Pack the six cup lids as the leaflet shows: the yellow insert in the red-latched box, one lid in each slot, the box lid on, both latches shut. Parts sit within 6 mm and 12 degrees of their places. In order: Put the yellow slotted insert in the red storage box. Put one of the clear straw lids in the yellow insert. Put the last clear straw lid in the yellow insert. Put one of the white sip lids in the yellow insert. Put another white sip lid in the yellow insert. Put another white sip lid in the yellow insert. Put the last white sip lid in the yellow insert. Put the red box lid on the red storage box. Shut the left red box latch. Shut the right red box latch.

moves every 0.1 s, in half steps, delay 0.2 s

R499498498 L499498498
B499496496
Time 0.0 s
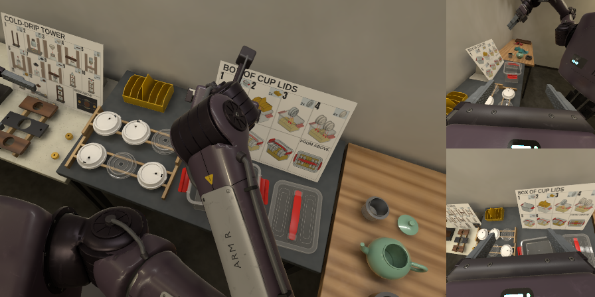C561 R506628345499577564597517482110e522594230 L391645351592527473474493404110e289637301

B496487485
R504500495 L504500495 B491476472
B487465459
B483455448
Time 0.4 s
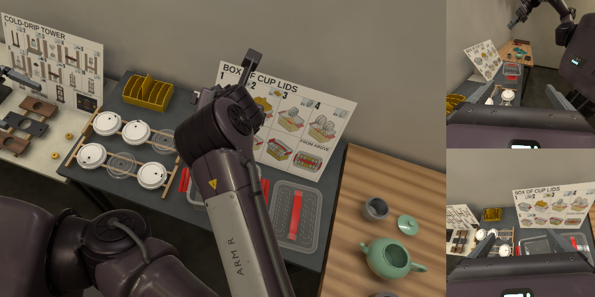C561 R513628340502577563596516477110e527594223 L399646351591527469470493405110e296637304

B480448440
B479446437
B479447437
B480449440
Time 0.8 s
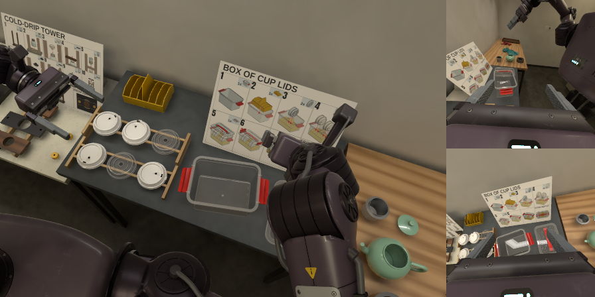C561 R552628311512577562590517461110e542594194 L441645342584528453453493412110e330637315

B482454446
B485463456
B490473468
B495484481
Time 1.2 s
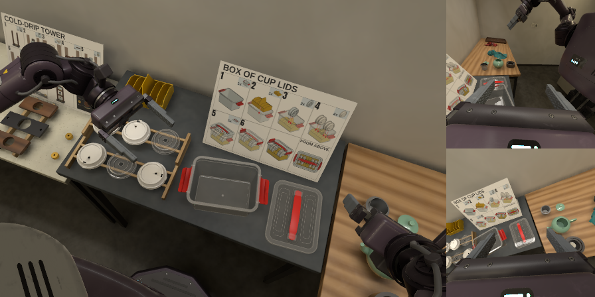C561 R581629278522577560583517447110e551594166 L477645327575528440439493421110e362637320

hold
hold
hold
hold
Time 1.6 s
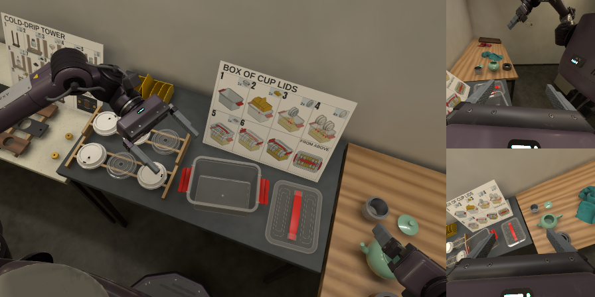C561 R584628273525577558581516444110e553594160 L482646325573527438437493423110e368637320

hold
hold
hold
hold
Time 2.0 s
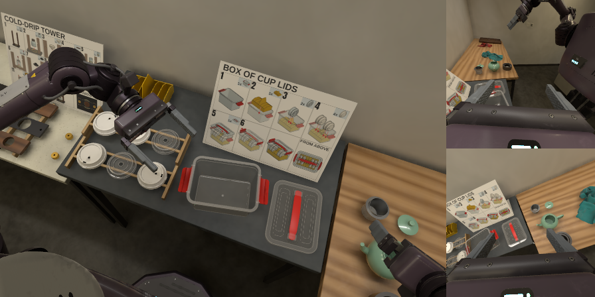C561 R585628272525577559581517444110e553594160 L483645324573528438437493423110e368637320

hold
hold
R500508504 L493504516500490504478
R503520514500498500500 L486510537499480510460
